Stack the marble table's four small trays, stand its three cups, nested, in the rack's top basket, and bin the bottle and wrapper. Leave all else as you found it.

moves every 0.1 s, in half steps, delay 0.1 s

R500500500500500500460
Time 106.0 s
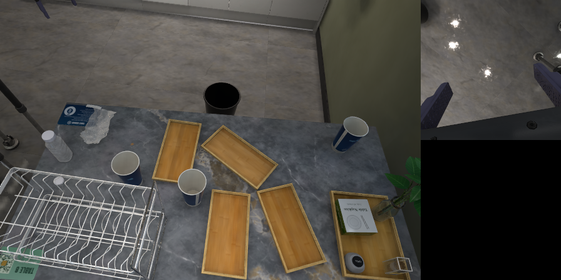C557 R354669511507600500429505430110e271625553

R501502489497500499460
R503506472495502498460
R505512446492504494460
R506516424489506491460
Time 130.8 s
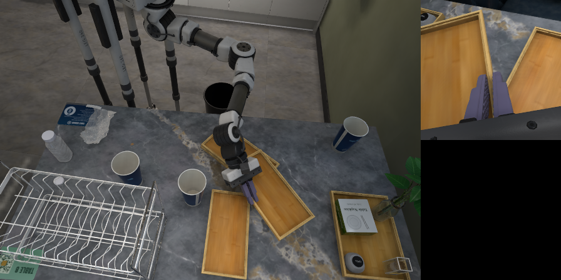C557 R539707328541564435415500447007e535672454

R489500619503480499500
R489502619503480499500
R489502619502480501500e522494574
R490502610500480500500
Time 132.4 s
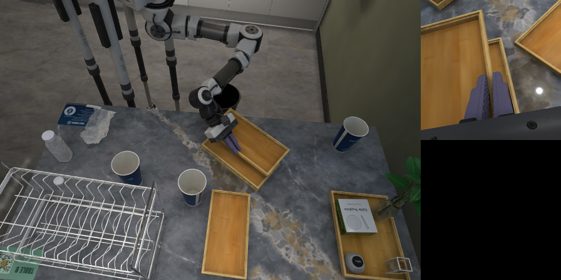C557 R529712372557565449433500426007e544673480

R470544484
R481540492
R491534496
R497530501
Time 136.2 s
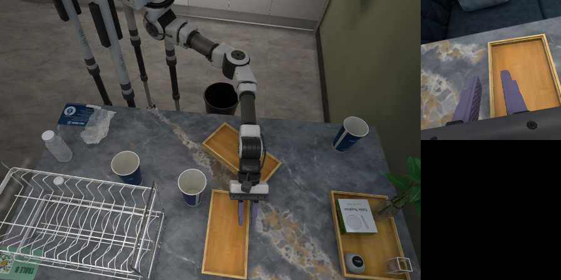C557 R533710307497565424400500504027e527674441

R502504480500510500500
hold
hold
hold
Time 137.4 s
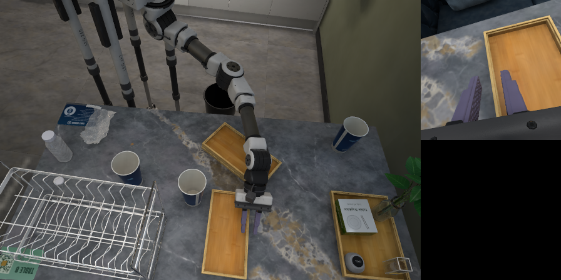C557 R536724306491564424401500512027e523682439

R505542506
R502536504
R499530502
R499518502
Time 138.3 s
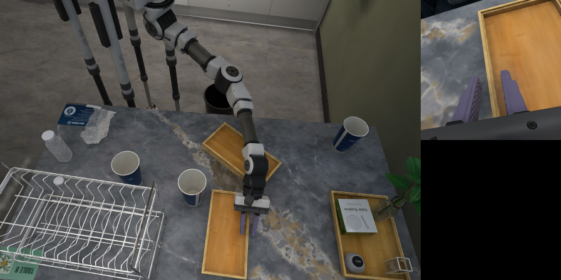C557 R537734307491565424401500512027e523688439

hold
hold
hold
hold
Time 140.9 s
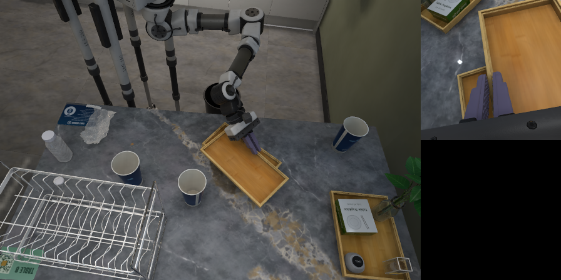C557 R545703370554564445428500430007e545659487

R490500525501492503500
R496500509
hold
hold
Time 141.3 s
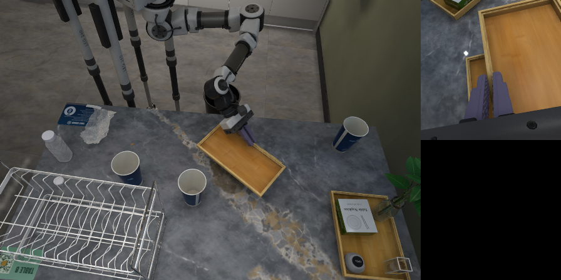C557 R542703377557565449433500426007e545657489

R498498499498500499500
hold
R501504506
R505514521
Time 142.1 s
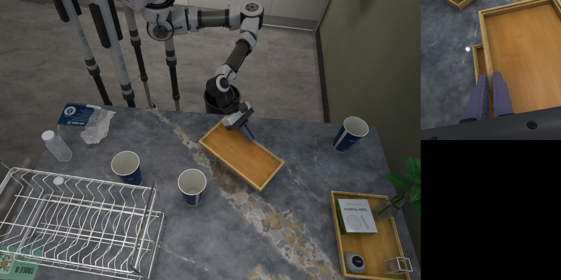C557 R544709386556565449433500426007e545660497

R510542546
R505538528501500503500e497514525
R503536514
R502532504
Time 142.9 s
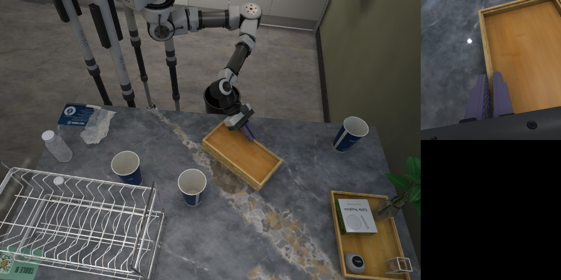C557 R548722393556566450433501425007e545667506

R498502489498500496500
R497504493496500499500
R503504499
R505504503
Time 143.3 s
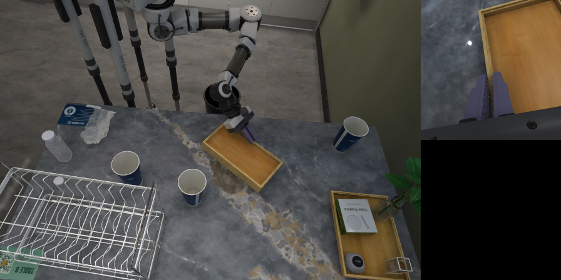C557 R548722391557565449433500425007e545668504

R507506505498500499520
hold
R508506503501498498500
hold
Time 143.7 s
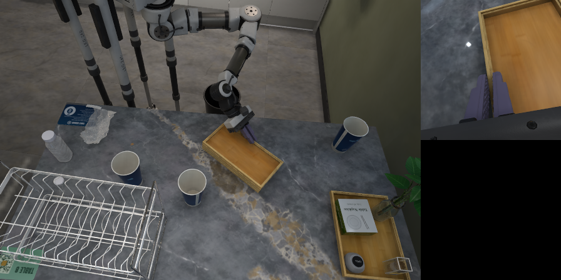C557 R548723392557564448433499426014e545669505

R500500500
hold
hold
hold
R500484500
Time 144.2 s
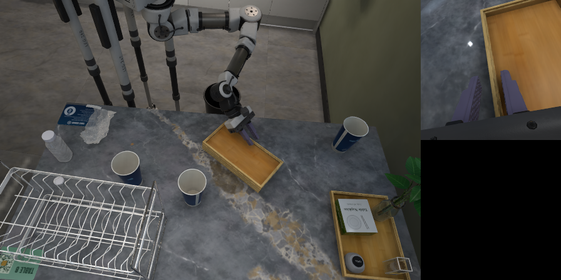C557 R549723392557564449434500425027e545669505

R507466500
R525448503500498500500e498462513
R548444504500496500540e496456519
R575450508498494499540
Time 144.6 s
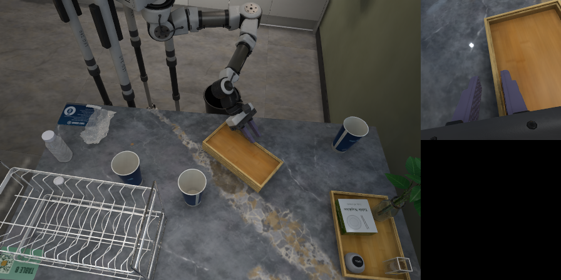C557 R551717392558564449434500425027e545665506

R595464510498492499540
R609470511498492499540
R611476511498492496540
R611476511498492496540e498492511
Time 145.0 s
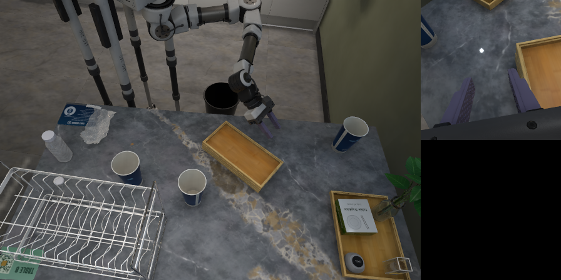C557 R568709394560564452438500422053e544660511

R610478510497492498540e499490502
R609476511498490499540
R609478511499490497527
R609476511498492496500
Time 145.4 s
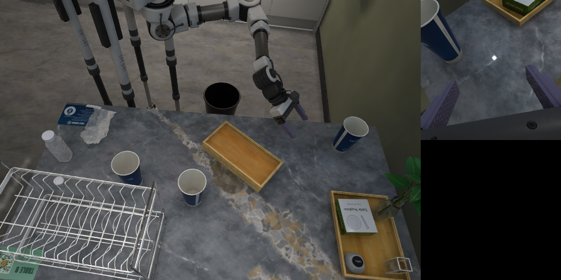C557 R591705396564562455443500418097e544659512

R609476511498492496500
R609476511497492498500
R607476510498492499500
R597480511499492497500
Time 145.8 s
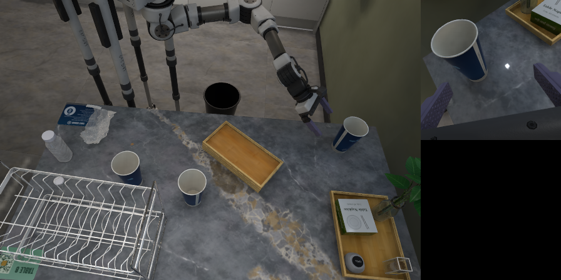C557 R613700398568560458447500415110e544659508

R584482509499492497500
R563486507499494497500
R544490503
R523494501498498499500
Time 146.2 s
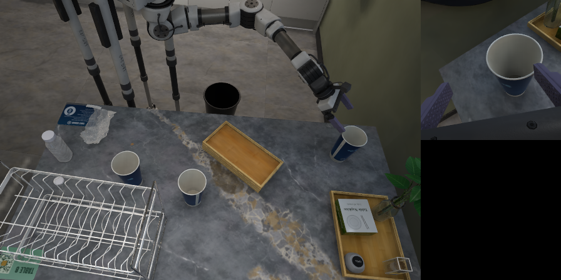C557 R631696400570560461452500412110e545660501

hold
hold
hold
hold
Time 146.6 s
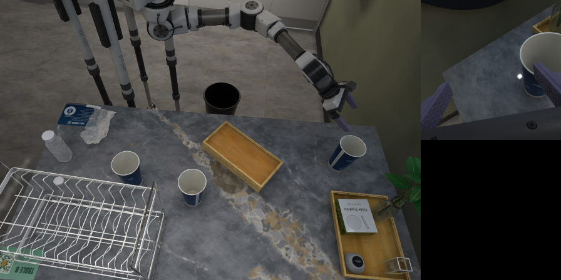C557 R634696400571559462453500412110e545660499

R495492487500502500500e498488492
R489484470500504500500
R480478448500508500500
R475484434500510500500
R472496425500510500500
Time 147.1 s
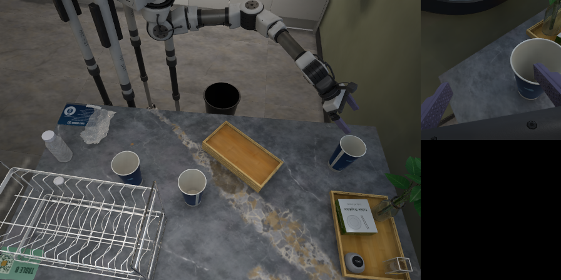C557 R632693394570559460450500413110e545658496

R474512429500510500500
R479522442500508500500
R487522462500506500500
R492512483
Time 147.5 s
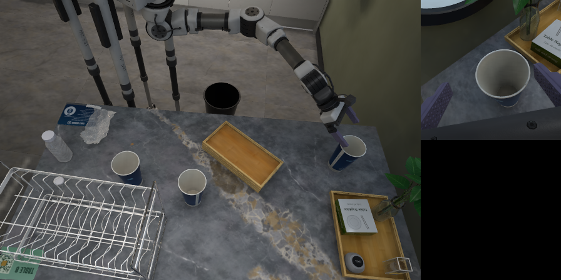C557 R627694381567559455444500417110e545659487

hold
hold
hold
hold
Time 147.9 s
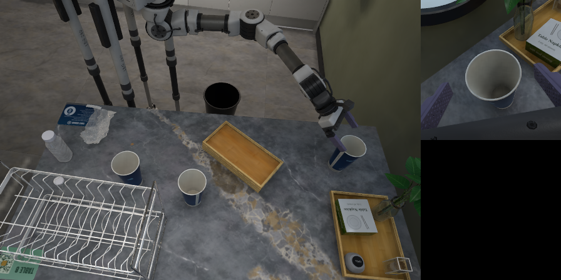C557 R626696378566559454443500418110e544660485

R500500500
R505508496
R513522492
R520538485
R524548480
R525548481500500500489
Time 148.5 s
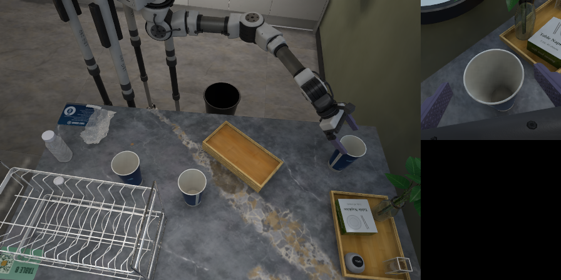C557 R628700377566559454443500418110e544663482

R522542486
R514530490
R506514495
hold
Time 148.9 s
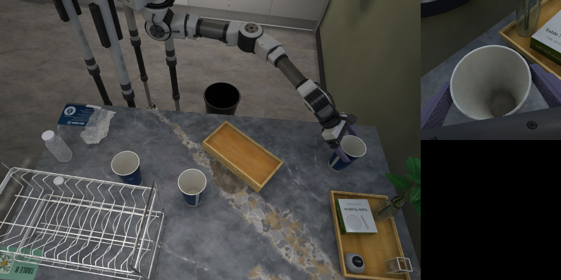C557 R632708374566559454443500418099e543668475

hold
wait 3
R500500500500500500497
R500500500500500500496
hold
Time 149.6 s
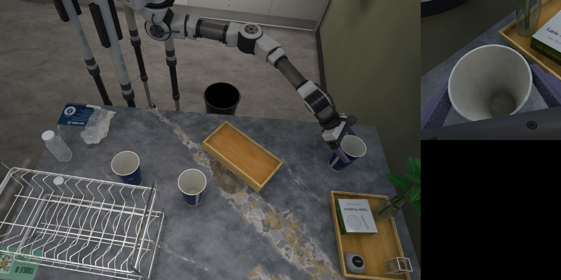C557 R633709373566559454443500418099e543669475

hold
hold
R500500500500500500497
hold
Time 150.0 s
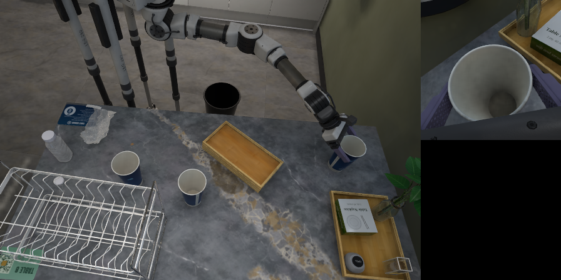C557 R633709373566559454443500418092e543669475

R500500500500500500497
hold
R500500500500500500497
hold
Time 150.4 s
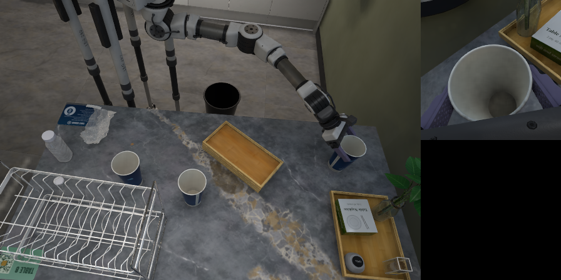C557 R633709373566559454443500418086e543669475

R500500500500500500497
hold
hold
R497490501
R496474499
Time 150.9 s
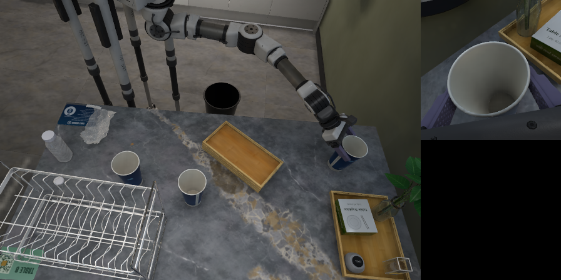C557 R633709373566559454443500418083e543669475

R482456498498504499497
R459446496500510500496
R431446494500514500509
R406450492500518500497
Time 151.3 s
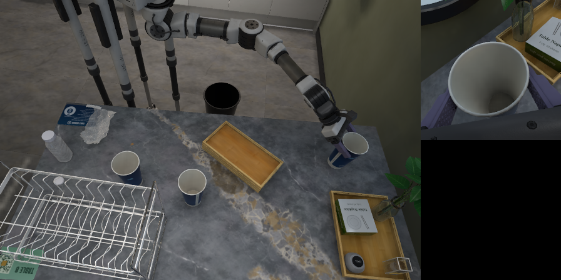C557 R629701373565559452441500419081e544665479

R393460490500520500500e503462560
R388464491502522501500
R388466491502522501500
R386464490500522500500
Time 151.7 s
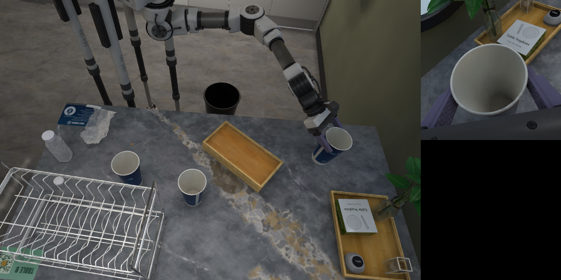C557 R608692372559559444431500428081e545657490

R388466491500522500500
R386464490499522502500
R386464490501522503500
R386464490502522501500
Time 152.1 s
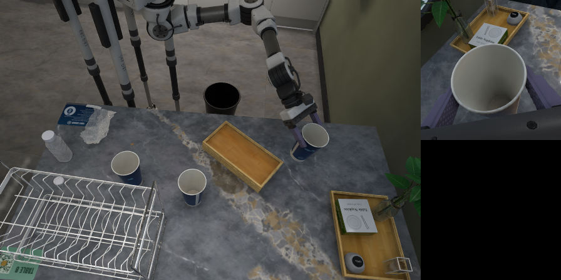C557 R585685370550558436421500439078e544652497

R386464490500524500500e492470512
R388464491500524500500
R388464491499522502497
R386464490501522503496
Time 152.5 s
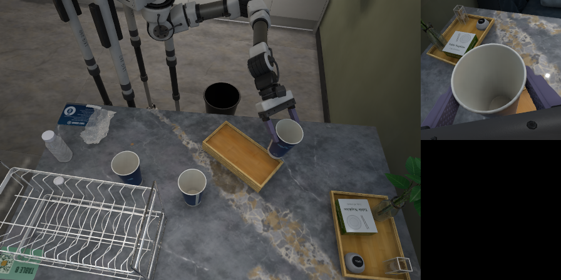C557 R562677368539559429412501452078e543646500

R386464490502522501509
R386464490500522500500
R392466491500522500500
R402468494500520500497
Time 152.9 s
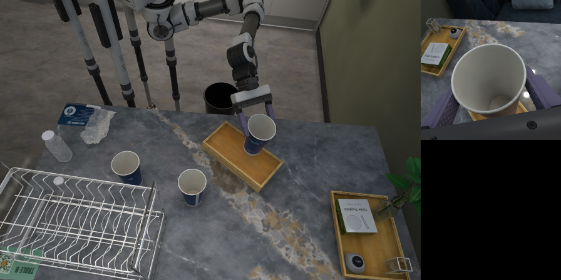C557 R539670366528559424406500466077e541642499

R420474496500516500500
R442482496500510500500
R463490497500506500500e496486492
Re497490498
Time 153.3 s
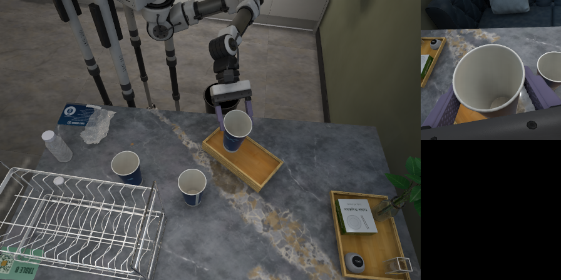C557 R522664366519559421403501477076e540638497

hold
hold
hold
R500498500
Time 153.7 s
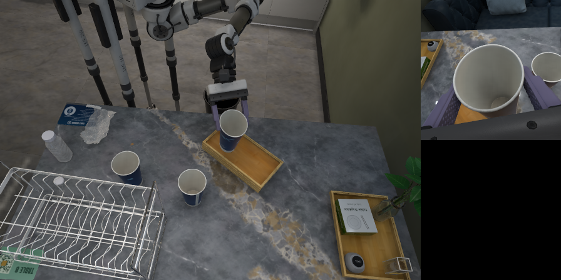C557 R520664365518559421402501478075e540637497

hold
hold
hold
R489502488e506518480
R475502476e510530461
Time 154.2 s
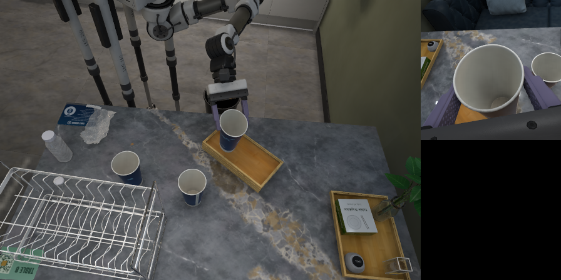C557 R520664365518559421402501478074e540637496

R458502459
R446502448
R432502436
R425504429
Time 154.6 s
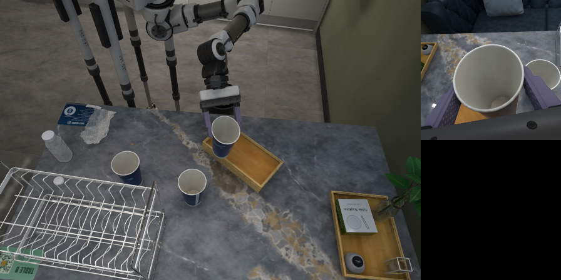C557 R513664358518559421402500478074e540640486

R423504425
R423510428e475524398
R434536440e482544413
R451566454
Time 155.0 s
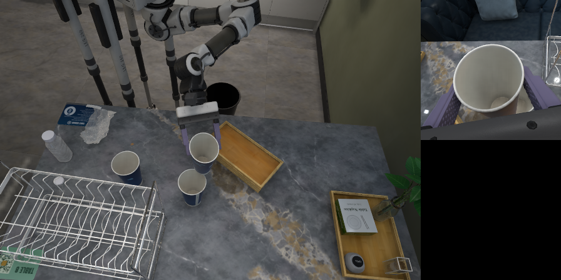C557 R498665343518559421402501478074e535639466

R475588476
R491598492
R500594500
R502580501
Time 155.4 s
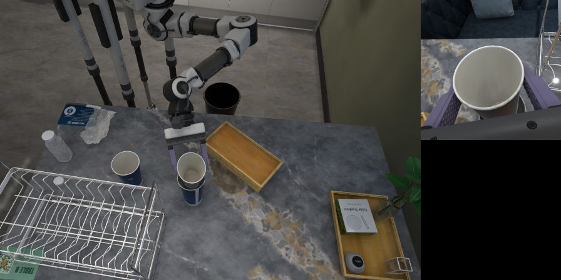C557 R491681337518559421402500478075e534649456

R499560502
R500546500
R502536501
R502528501500500500526
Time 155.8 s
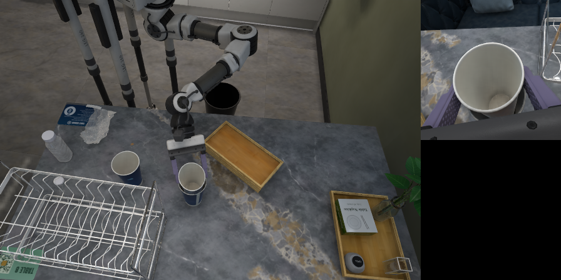C557 R491695337518559421402500478074e535657456

R500518500
hold
R500500500
hold
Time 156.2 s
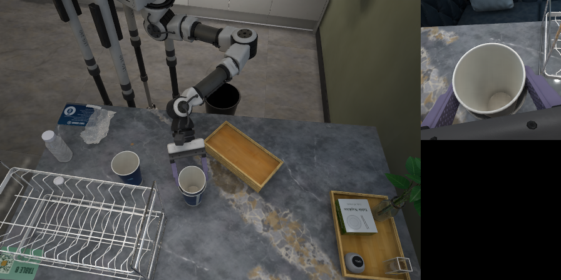C557 R491699337518559421402500478086e535660455

hold
R500502500
R500510500504500501500e500494500
R500522500508500503500e498494496
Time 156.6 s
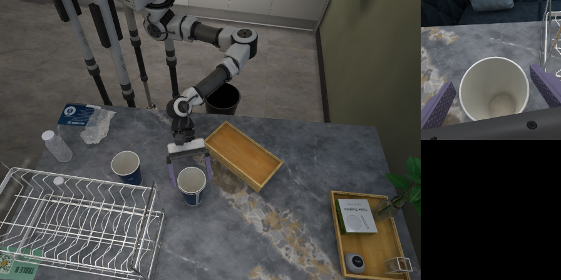C557 R491699337518559421402500478100e535660455

R500526500511500502500
R500526500509500501500
R499516502506500502500
hold
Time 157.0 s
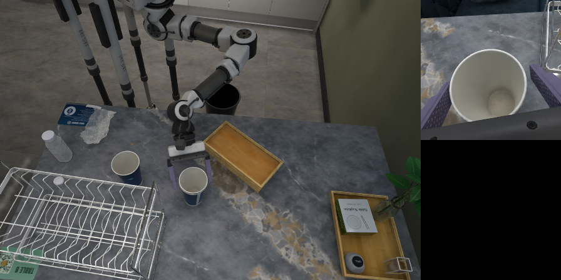C557 R491703337517564425402500478100e535659454

hold
hold
hold
R500500500500500500497
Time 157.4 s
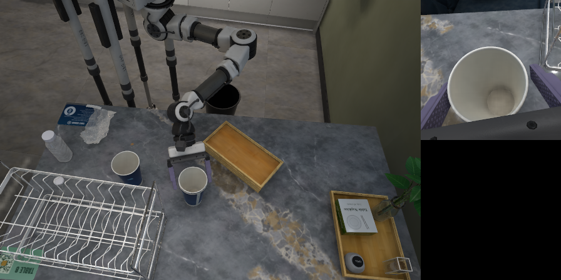C557 R491704338517564425402500478100e535660454

R500500500500500500496
hold
hold
hold
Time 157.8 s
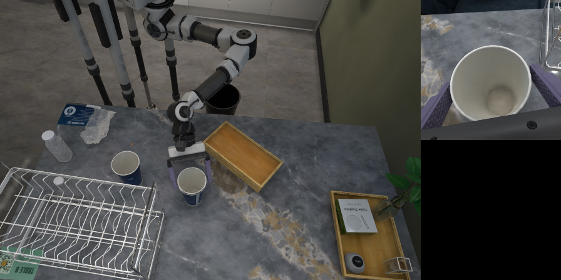C557 R491704338517564425402500478100e535660454

R500500500500500500497
hold
R500500500500500500497
hold
